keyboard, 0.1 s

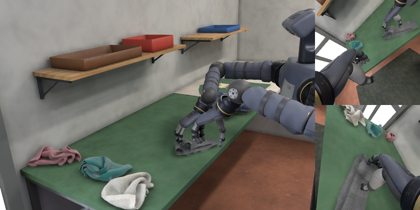R 113 603 1253, -3 100 -1, -94 -3 -33, 71, tips 15 4 124, 21 90 125, 4 90 125, -13 90 122, -27 91 109. L 158 454 932, 0 100 0, 77 0 -64, 52, tips 15 -13 124, 21 -80 125, 4 -80 125, -13 -81 122, -27 -83 109. Base. Camera 647, -2 32 95, 100 5 0

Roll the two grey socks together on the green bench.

R> d3 w1
